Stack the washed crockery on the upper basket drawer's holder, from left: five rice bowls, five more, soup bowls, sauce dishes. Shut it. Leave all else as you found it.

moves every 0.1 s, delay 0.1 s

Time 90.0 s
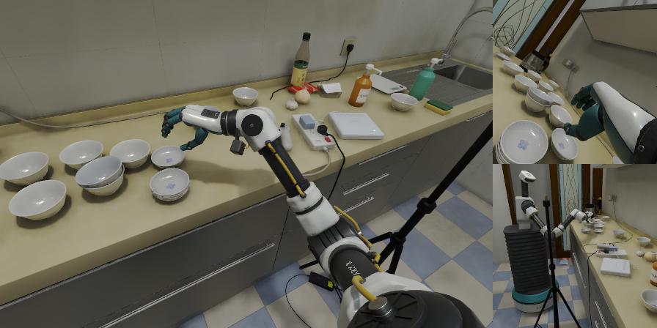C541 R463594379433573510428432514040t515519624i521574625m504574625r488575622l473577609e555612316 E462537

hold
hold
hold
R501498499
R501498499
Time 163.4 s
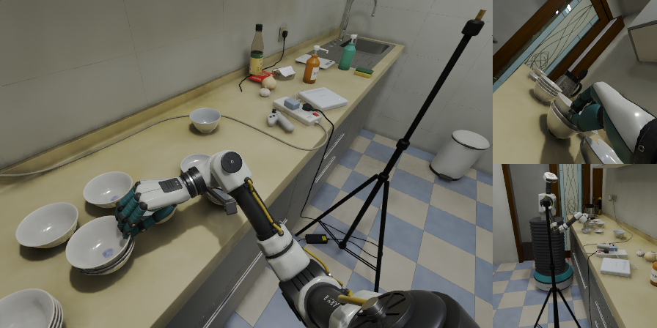C541 R451611321436566461449426457000t517542623i521554626m507551626r488556620l472549609e542627300 E462537

Rt499509497i500493498m499496498r500499500
Rt500499500i500501500m500501500r500501500l500501500
Rt500497500i501504500m500503500r500504500l500504500
Rt499496500i500505500m501505500r500505500l500505500
Rt498483500i500518500m500514500r500513501l499522500
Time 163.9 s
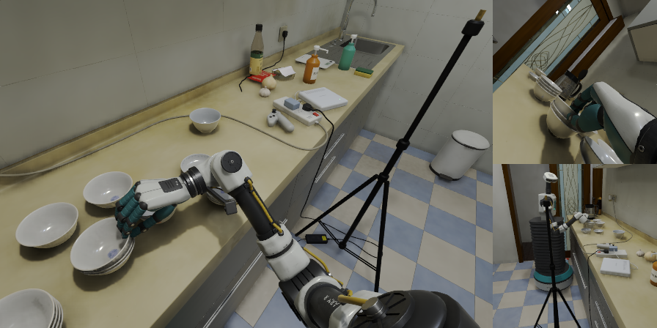C541 R451611321436566461449426457002t518538624i521556626m508554626r488558620l472551609e542627300 E462537

Rt497476499i500517499m500515500r500518501l499520501
Ri500514499m498515499r500512501
Rt499493500m498509499l501509499
Rt500502501i500502500
Rm498502500r499500500
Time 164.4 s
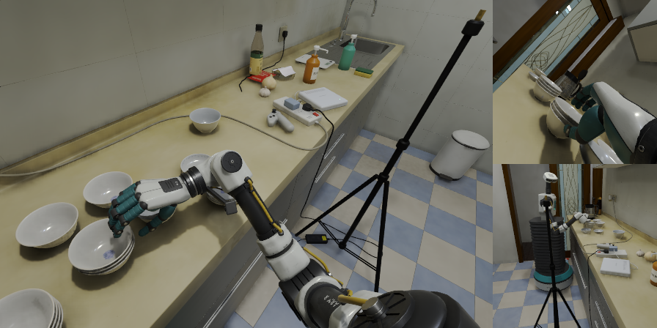C541 R451611321436566461449425457043t515516624i521575625m506573625r488574622l472574609e542627300 E462537

hold
hold
R503496500m499500500
R506492503
R509486505
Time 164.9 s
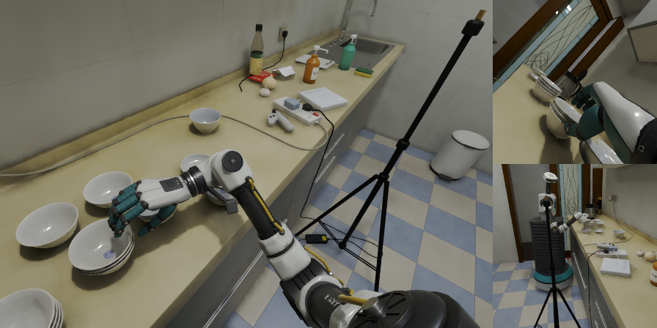C541 R452610322436566461449426457040t515519624i521574625m504574625r487574622l472576609e542627300 E462537

R510480505
R509470504
R507464505
R500469513501502500500
R493479524501504499500
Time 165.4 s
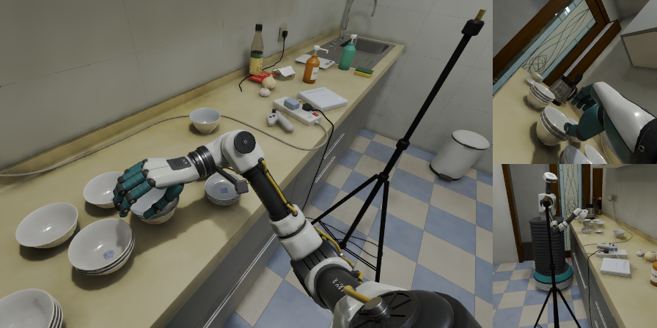C541 R455596327436567462449426457040t515519624i521574625m504574625r487574622l472576609e547620310 E462537

R487491536500507498500
R485498542500508497500
R485504544500508497500
R485507544500507496500
R484511541499507495500
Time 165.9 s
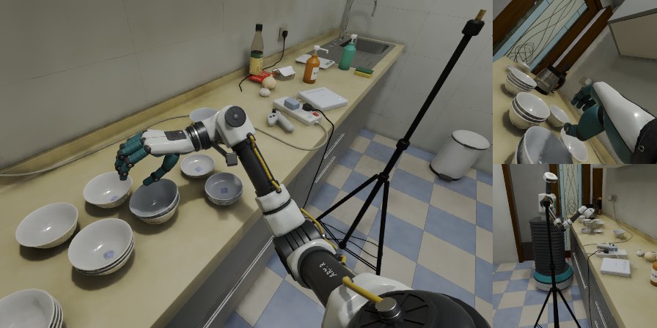C541 R449595346435569469441428463040t515519624i521574625m504574625r487574622l472576609e538615316 E462537

R483513538499506495500
R485516528500505495500
R488515519501504496500
R493510509
R497503503
